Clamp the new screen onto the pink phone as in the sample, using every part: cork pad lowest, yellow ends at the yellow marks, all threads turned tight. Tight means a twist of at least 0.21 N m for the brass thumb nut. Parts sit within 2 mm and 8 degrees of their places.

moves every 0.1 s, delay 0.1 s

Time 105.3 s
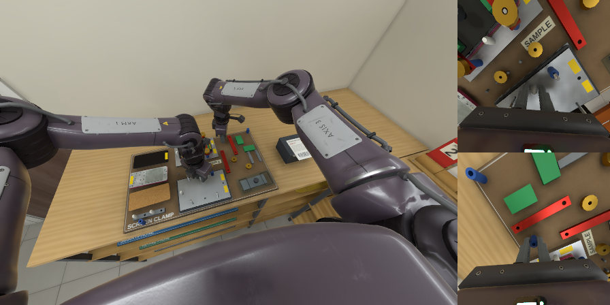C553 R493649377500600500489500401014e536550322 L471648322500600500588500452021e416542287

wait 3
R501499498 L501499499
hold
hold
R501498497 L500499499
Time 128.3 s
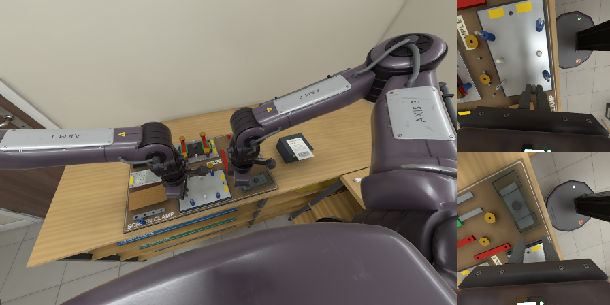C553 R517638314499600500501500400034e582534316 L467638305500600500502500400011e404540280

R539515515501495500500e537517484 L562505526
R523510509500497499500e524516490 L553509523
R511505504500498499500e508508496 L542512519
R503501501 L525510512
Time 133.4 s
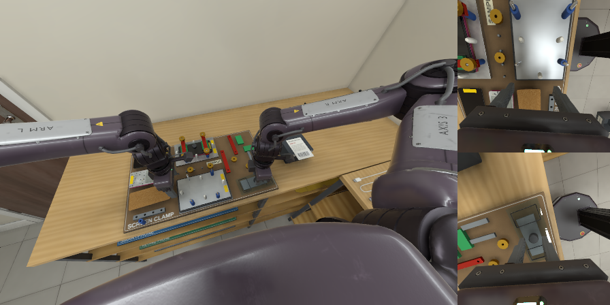C553 R529643319500600500507500400034e594540311 L441636308501600500522500402080e386537263

L440522487500493501500e475511465
L452518490500495500500
L470511493500497501500
L486505496
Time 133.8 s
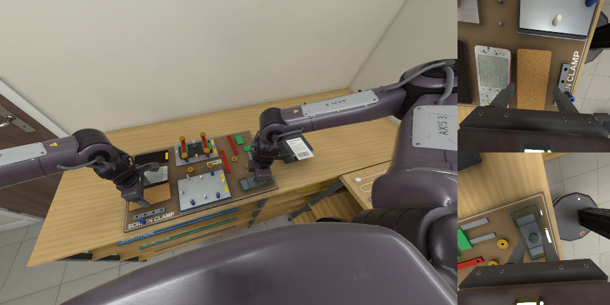C553 R529643320500600500507500400034e595540311 L417645303501600500530500405080e378541250

L496501499
hold
hold
hold
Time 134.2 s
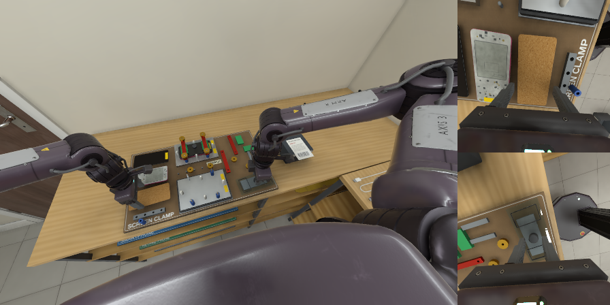C553 R529643320500600500507500400034e594540311 L415646302500600500531500405080e377541250

hold
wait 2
L502499500
hold
hold
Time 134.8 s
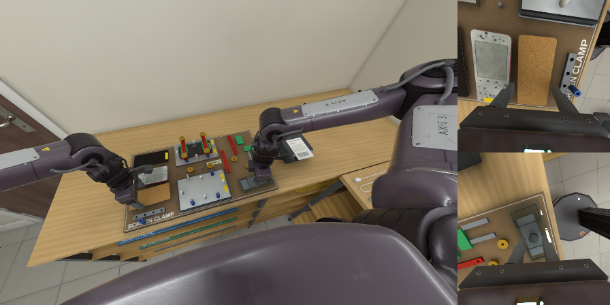C553 R529643320500600500507500400034e594540311 L415646303500600500531500405080e377541250

hold
L500500498
L500501498501499499500
L500506499
L500511499500500500500
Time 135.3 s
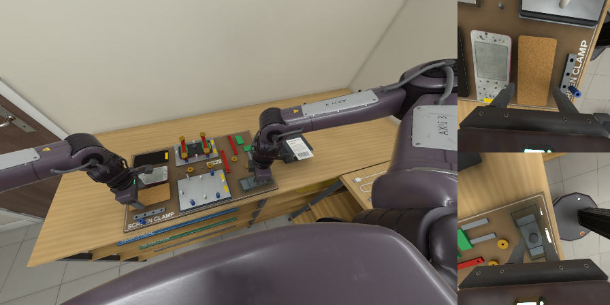C553 R529643320500600500507500400034e594540311 L415647302501600501531500405080e377542249

L500510499
L501506499
hold
hold
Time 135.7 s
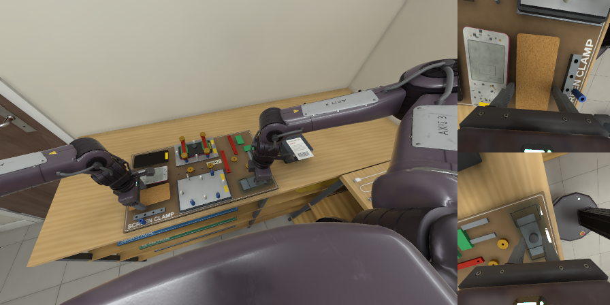C553 R529643319500600500507500400034e594540311 L415651302500600500531500405080e377543250

L500499499500500500487
hold
hold
hold
hold
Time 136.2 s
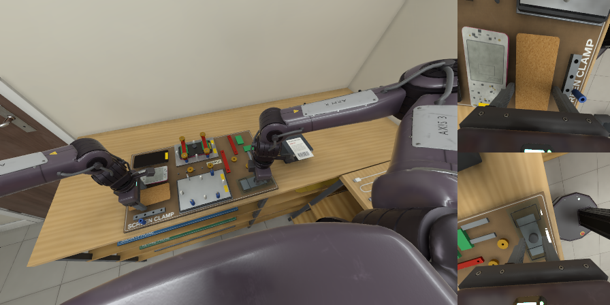C553 R529643320500600500507500400034e594540311 L415651302500600500531500405074e377543251

hold
hold
L500499499500500500494
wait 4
L501496500
L503490500
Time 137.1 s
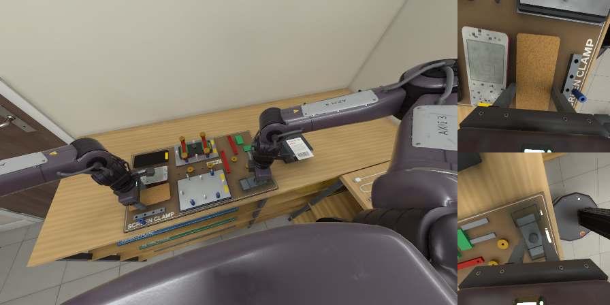C553 R529643320500600500507500400034e594540311 L415650302500600500531500405073e377543251

L509478500
L519467501
L534464504500501500500
L548468506
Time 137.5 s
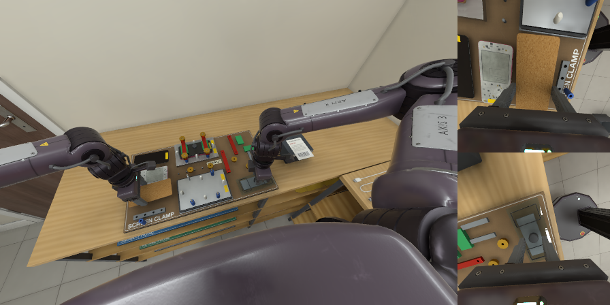C553 R529643320500600500507500400034e594540311 L424638304501600501531500405073e379539253

L558479508
L564490509500501500500e534494545
L564497508500502500500e539497545
L561499507e541501540
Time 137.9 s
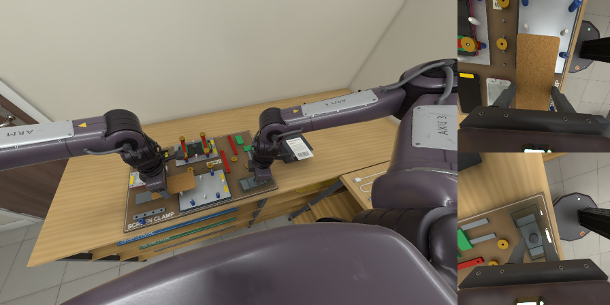C553 R529643319500600500507500400034e594540311 L450632308500600500529500404073e393536271

L550502506500501499500e536504531
L537507504
L521515502
L508522500
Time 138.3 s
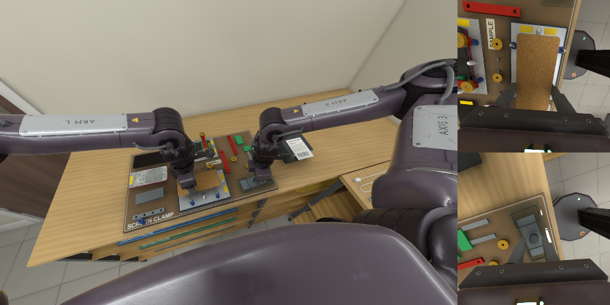C553 R529643319500600500507500400034e594540311 L468637310500600500528500404073e405538282

L502519500
L500511499
L499504498
L499501498
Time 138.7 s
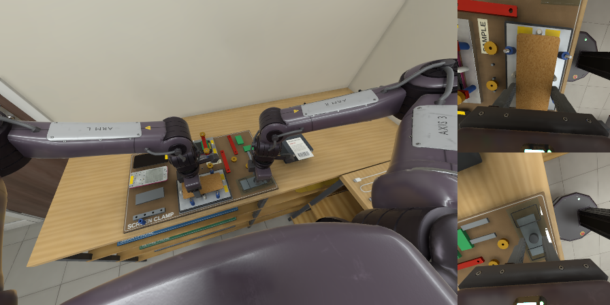C553 R529643319500600500507500400034e594540311 L469641310501600500528500404073e407542283

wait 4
L499499499
hold
hold
L499500499
hold
L499502498
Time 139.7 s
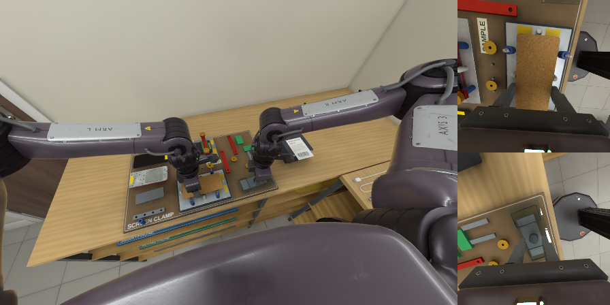C553 R529643319500600500507500400034e594540311 L468642310500600500528500404073e407542283

L499503498
L499504499
L500504499
L500504499
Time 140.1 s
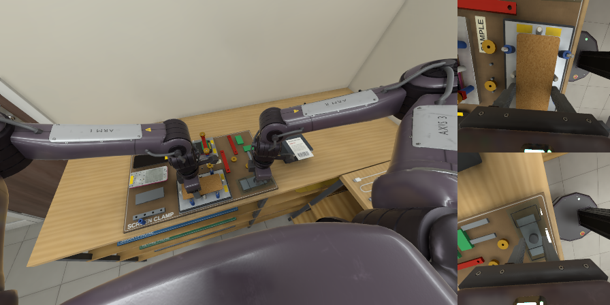C553 R529643319500600500507500400034e594540311 L468643310500600500528500404073e407543283

L499505499
L499505499
L499504498
L499504498
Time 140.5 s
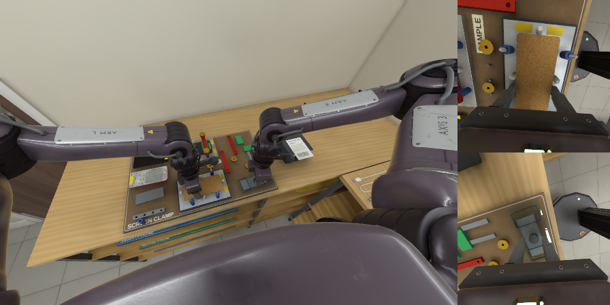C553 R529643319500600500507500400034e594540311 L468646310501600500528500404073e407545283

L499504499
L499504499
L499504499
L499504499500500501510
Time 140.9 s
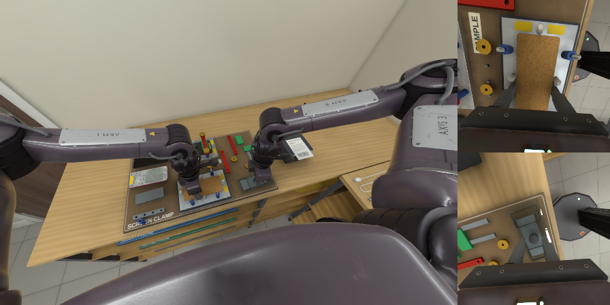C553 R529643319500600500507500400034e594540311 L468648310501600500528500404073e407546283

hold
hold
hold
hold
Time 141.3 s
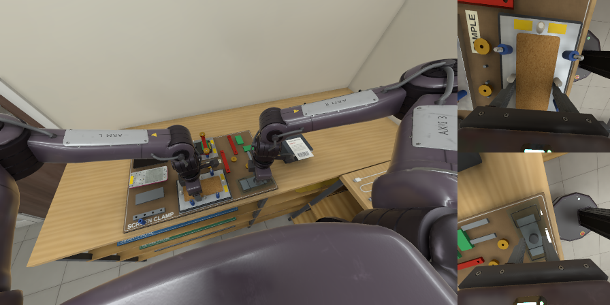C553 R529643319500600500507500400034e594540311 L468649310500600500528500404083e408546284

hold
hold
hold
L500495498
L500488498
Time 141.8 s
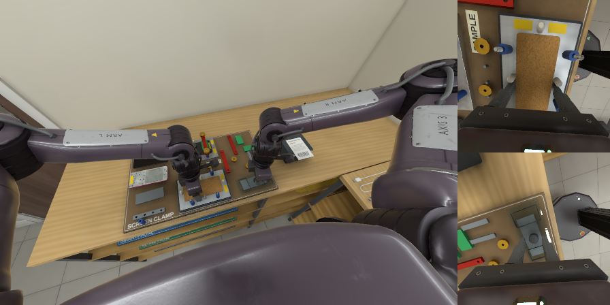C553 R529643319500600500507500400034e594540311 L468648310500600500528500404083e408546284

L499475499e497484497
L497464500e496477495
L489463501e492475491
L478471503500501500503e487473486
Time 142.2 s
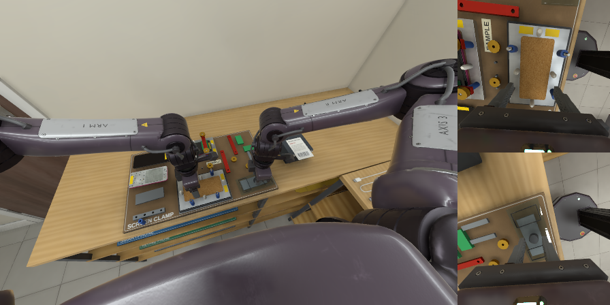C553 R529643319500600500507500400034e594540311 L466634311500600500528500404083e405537281

L461485508e478480480
L445499512500501499500e473494477
L435510513e472502476
L432518514500501500500
